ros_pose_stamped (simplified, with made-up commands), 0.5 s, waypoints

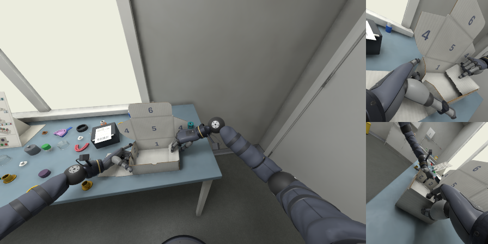R 500 -23 57, 2 38 -93, 1 93 38, 8, tips 16 38 125, 20 74 127, 7 46 69, -10 41 62, -22 39 57. L 487 182 35, -8 -92 -39, -100 8 0, 96, tips 47 27 113, 21 -139 102, 6 -45 74, -10 -40 66, -16 -44 97. Base. Camera 131 -10 551, 76 -8 -65, -10 -99 0
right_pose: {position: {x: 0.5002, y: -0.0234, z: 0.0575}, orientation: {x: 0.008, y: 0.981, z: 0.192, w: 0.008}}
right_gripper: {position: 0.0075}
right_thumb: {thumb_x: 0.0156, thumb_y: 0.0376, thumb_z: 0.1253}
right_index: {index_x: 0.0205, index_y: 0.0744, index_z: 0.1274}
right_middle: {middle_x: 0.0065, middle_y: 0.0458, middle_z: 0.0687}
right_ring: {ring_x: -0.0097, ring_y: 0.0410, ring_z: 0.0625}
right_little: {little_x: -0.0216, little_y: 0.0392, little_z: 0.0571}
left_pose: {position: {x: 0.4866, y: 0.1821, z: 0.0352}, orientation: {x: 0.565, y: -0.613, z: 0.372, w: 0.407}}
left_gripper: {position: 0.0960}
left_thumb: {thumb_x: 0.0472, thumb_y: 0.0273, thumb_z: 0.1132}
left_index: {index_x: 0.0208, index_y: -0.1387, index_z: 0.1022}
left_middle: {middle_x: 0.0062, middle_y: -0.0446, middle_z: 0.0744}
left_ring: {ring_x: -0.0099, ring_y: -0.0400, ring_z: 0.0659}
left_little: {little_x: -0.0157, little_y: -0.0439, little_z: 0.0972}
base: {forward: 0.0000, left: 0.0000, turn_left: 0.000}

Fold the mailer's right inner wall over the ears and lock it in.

right_pose: {position: {x: 0.5005, y: -0.0214, z: 0.0479}, orientation: {x: 0.008, y: 0.981, z: 0.191, w: 0.001}}
right_gripper: {position: 0.0000}
right_thumb: {thumb_x: 0.0162, thumb_y: 0.0521, thumb_z: 0.1206}
right_index: {index_x: 0.0178, index_y: 0.0523, index_z: 0.1226}
right_middle: {middle_x: 0.0065, middle_y: 0.0440, middle_z: 0.0729}
right_ring: {ring_x: -0.0097, ring_y: 0.0405, ring_z: 0.0639}
right_little: {little_x: -0.0211, little_y: 0.0392, little_z: 0.0581}
left_pose: {position: {x: 0.4864, y: 0.1822, z: 0.0273}, orientation: {x: 0.568, y: -0.604, z: 0.371, w: 0.418}}
left_thumb: {thumb_x: 0.0484, thumb_y: 0.0266, thumb_z: 0.1129}
left_index: {index_x: 0.0221, index_y: -0.1373, index_z: 0.1036}
left_middle: {middle_x: 0.0062, middle_y: -0.0445, middle_z: 0.0746}
left_ring: {ring_x: -0.0099, ring_y: -0.0401, ring_z: 0.0660}
left_little: {little_x: -0.0221, little_y: -0.0444, little_z: 0.0980}
